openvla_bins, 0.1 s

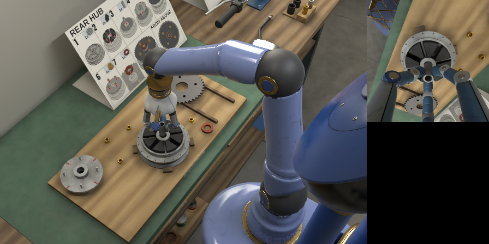R -61 9 1262, 0 60 80, -81 -47 35, 15, tips 0 -15 146, 14 8 146, -14 8 146. Camera 1157, 0 -60 -80

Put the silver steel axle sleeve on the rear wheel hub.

128 129 130 128 128 128 1 128 128 128 128 128 128 128 128 128
